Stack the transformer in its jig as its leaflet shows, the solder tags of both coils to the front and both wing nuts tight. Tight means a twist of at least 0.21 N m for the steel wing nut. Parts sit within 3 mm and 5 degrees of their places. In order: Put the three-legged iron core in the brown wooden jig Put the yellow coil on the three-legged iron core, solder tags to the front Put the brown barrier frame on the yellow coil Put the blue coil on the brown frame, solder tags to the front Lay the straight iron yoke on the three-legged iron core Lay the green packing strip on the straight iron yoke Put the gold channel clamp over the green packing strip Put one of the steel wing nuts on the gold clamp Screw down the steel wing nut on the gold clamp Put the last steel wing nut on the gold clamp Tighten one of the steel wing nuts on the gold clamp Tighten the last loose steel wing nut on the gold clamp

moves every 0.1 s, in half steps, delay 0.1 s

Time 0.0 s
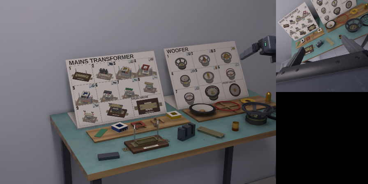C519 R596580561466554577594516530110e692525545

hold
B502503497
B508512488
B516524477
B523534467
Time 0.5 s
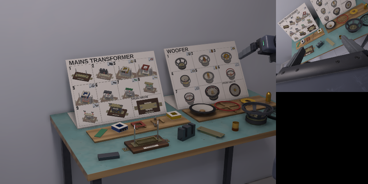C519 R594580562468554578595517527110e690525544

B529542459
B533546454
R499500501 B536550450
B535549451
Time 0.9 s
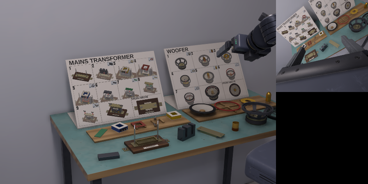C519 R577580569478554581597517515110e672525538

B532545456
B527539462
B520530470
B513519480
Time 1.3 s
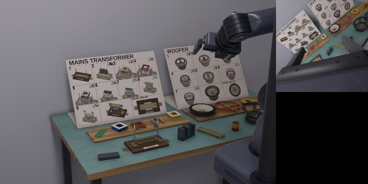C519 R560580577489555583599516502110e650525535

B506508492
hold
hold
hold
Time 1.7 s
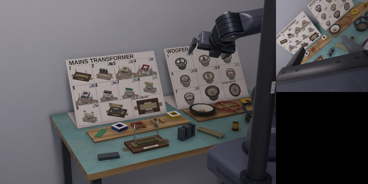C519 R558580579491554583599516500110e645525534

hold
hold
hold
R500506503496506501500
R503514506490516504500
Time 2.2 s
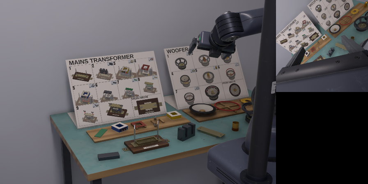C519 R558580579491554583599516500110e644525535

R503524508483530509500
R504534513477544512484
R503544514472556517500
R502552516469564520474
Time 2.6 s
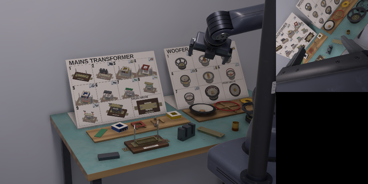C519 R559585581505564577595521477104e636521530

R502554516471570521500
R502552516472572523476
R500552514473574524500
R499552513475576523477
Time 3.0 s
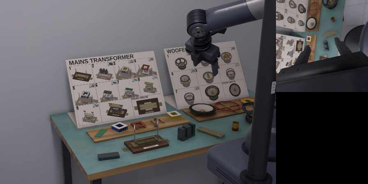C519 R559597584527581552566524428069e616516527

R497552514476576521500
R494552514478578520500
R494548511479578519500
R493548513479580516500
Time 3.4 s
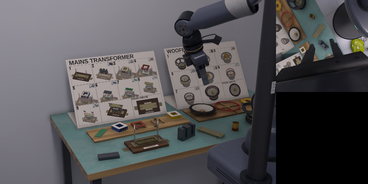C519 R558608586533593517510514402046e600515534

R493550513479580513500
R492548514479580513500
R490546516477580512500
R489546514476580507500
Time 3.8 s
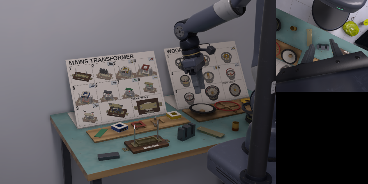C519 R556619589523596483450497413046e590517547

R487546516475580506500
R487546516473580504500
R487546519470580502500
R486544517469578500500
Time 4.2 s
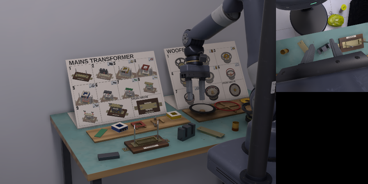C519 R553630593500590457410481461046e585521562

R486544517466578500500
R486542520463576498500
R486542523462574496500
R486542523462572496500
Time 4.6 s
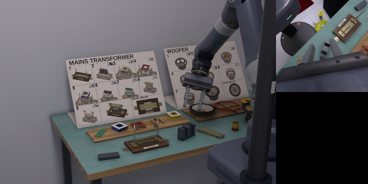C519 R549639597471577443405481523046e585529579

R489542520463562498500
R492536517470546499500
R494528511480532497500
R499518504490518499500
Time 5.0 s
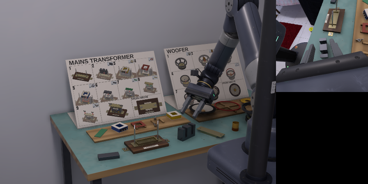C519 R546648601446562443425496566046e588539593

R500510500
hold
hold
R501498499500500500500
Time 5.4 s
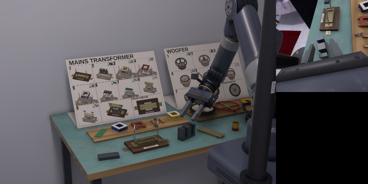C519 R546651602442560445431500572046e589541595

hold
R501504496
R500514492
R497526486
R496534482
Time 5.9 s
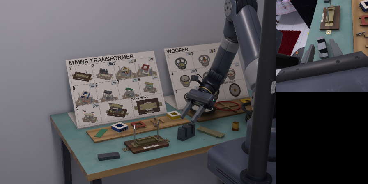C519 R546653601442560445431500572046e588542596

R496536484
R498530490
R501520496
R501512499
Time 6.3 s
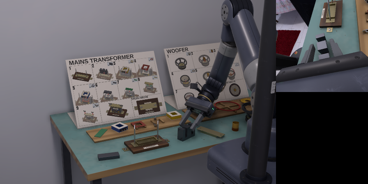C519 R545660599442560445431500572046e587546600

R501506499501502499500
hold
R501498499500500500500
R500498500500500500471
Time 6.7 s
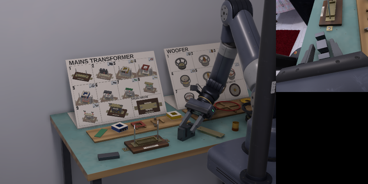C519 R545662598442561445431500573046e586547600

R501500499500500500500
R501500499
hold
hold
hold
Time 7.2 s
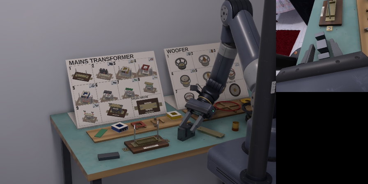C519 R545662599442560445431500573046e586547600

hold
hold
hold
hold
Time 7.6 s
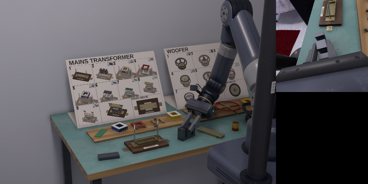C519 R545662599442560445431500573028e586547600

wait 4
R503498497
hold
hold
hold
R501492499
R501484499
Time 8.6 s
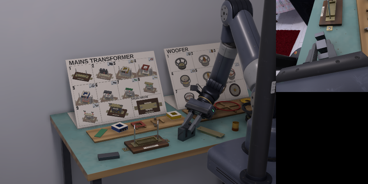C519 R545662598442560445431500573028e586547600

R500464500
R500442500
R499414499499502501500
R494396497499506501500
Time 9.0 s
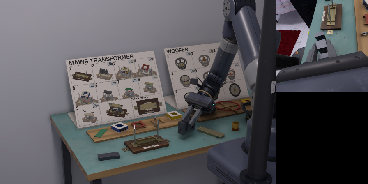C519 R545653599442561445431500573028e587542596

R482392493501508501500
R466396486501512501500
R446408478499516501500
R428426471499516501500
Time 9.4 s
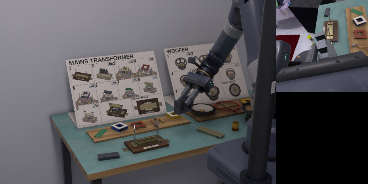C519 R539631597438561451437500578028e590528579

R412446464499518501500
R403466461499518504500
R402490460499518504500
R412516464499518501500
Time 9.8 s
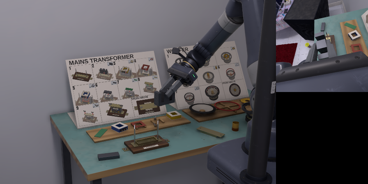C519 R519621589432560459448500586028e586522565

R429544472499516501500
R447568479499512501500
R473584490500508500500
R493592496500504500500
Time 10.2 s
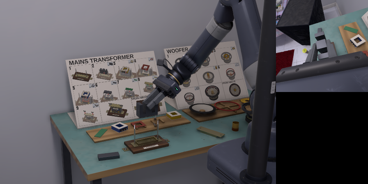C519 R504633583428560466457500590028e577525566

R501586499500502500500
R506574500
R506548500
R506526500
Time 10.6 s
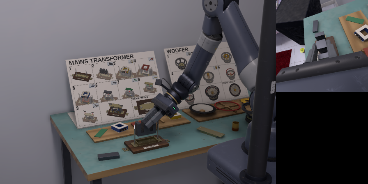C519 R504650582427560467459500591028e566535577

R504510499
hold
R503496500
hold
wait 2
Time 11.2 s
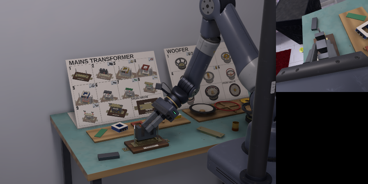C519 R504653582427560467459500591028e565538580

R504496501
R506498503
R507502504
R506506503
R503506500
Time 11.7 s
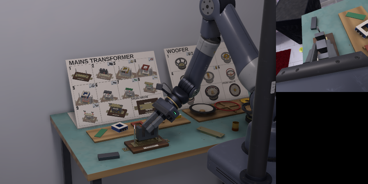C519 R505654583427560467459500591028e565538580

R501508499
R503508500
R503506500500500500500
R504506499
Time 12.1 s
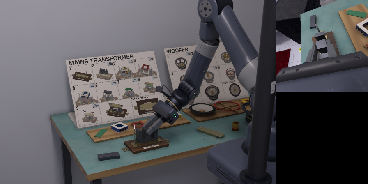C519 R505656583427560467459500591028e563540582

R503506497
R503504500
R503500500
hold
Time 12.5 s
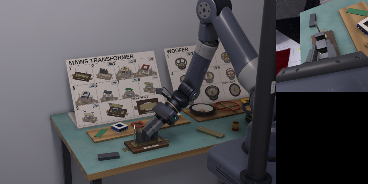C519 R505658583428561467459501591028e563541583

hold
R503496500
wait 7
R503498500500500500514
R503498500500500500509
hold
hold
hold
hold
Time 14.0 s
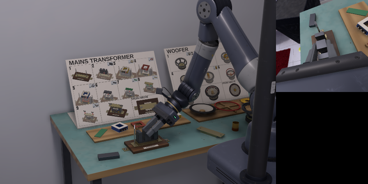C519 R505658583428561467459501591028e563541583

R501498499
R501494499
R500486500500502500500
R501470501501504499500
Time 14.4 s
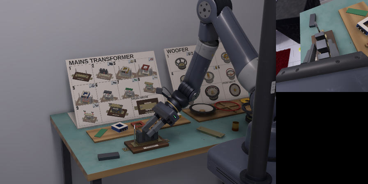C519 R505658583428561467459501591037e563541583

R503458506501508496500
R504454516503520491500
R507460527503532486509
R513474541504546482500
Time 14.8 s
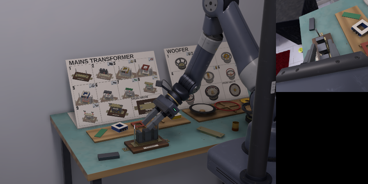C519 R505650585428564474467501594037e567534576

R517488554504556479514
R522496558501562479500
R523500559503562480510
R525502555503560483500
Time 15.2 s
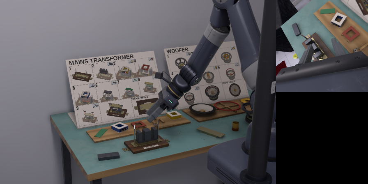C519 R508647596434575503506501600056e572527566

R523500551503556486510
R523500545503550489500
R520500542503546491500
R519498538501544493500
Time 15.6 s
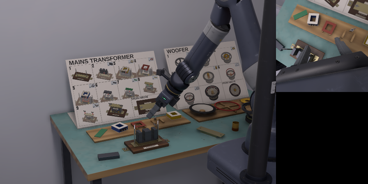C519 R513647607449581529546497589075e572525562

R517498537503544494500
R519498541503548494500
R522498546506554494500
R526498553507564496500
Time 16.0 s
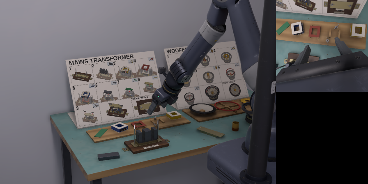C519 R517647616466583545573493568075e569526561

R529496559510572498500
R532496559513576498500
R532496556513578498500
R533498555514582500500
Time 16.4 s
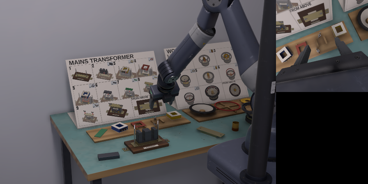C519 R523647628497580560597488521075e562530563

R533500552517580503500
R533506549518582501500
R532514542518580501500
R527524532517578500500
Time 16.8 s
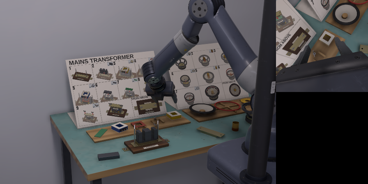C519 R530647640535573559591490459075e553540571

R524532524517576497500
R519538513516566496500
R514538506513550496500
R510532501508532497500
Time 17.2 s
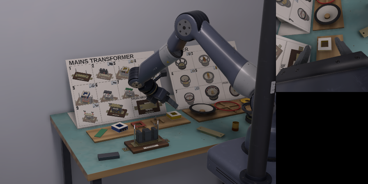C519 R534654645564565540555497416075e543557582

R506520497504518499500
R503508497
hold
hold
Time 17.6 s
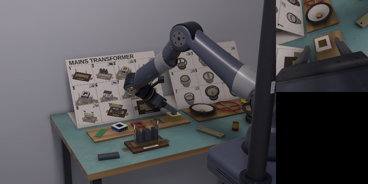C519 R535659645571563531540500408075e541566586

R503498500
R506502503
R510508504
R514516508
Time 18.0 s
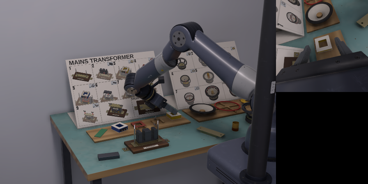C519 R535660646571563531540500408075e541566586

R516522510500498500500
R513524507
R509520503
R504514501
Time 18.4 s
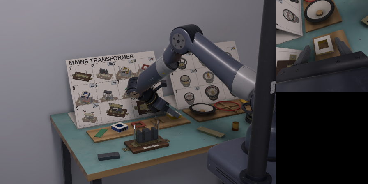C519 R538665648571563532541499409075e541568588

R501510499
R501504499
hold
R503498500501500501471
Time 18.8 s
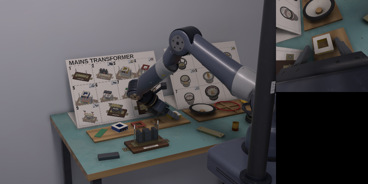C519 R538667648571563532541500409075e541570589

hold
hold
hold
hold
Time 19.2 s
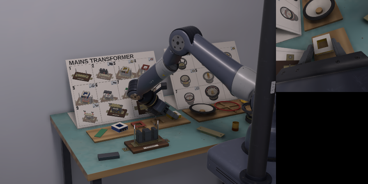C519 R538667648571563532541500409056e541570589

hold
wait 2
R501494499
R501486499499496501500
R501472499496486501500
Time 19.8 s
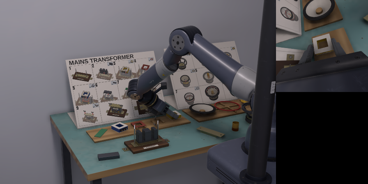C519 R538666648571563532541500409056e541570589

R497462500494476503500
R493452499492460503500
R490446496487444504500
R487442487486434506500
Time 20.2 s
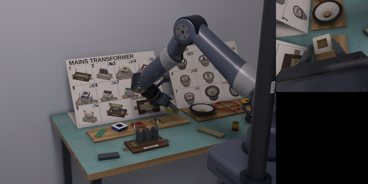C519 R537658648560566545562496422056e544560584

R483446480486428503500
R477452469487424502500
R474458461487426502500
R474466455487426502500
